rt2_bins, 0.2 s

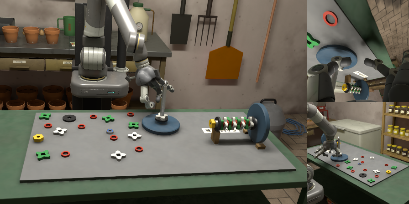R 441 268 69, 19 36 -91, -81 58 6, 33, tips 0 -29 158, 30 124 157, 0 27 160, -30 125 157. Base. Camera 1807 -28 713, -89 19 -41, 16 98 9

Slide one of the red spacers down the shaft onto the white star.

0 126 110 124 111 143 123 199 128 128 128 128 128 128 128 128 128 128 128 128 128 128 128
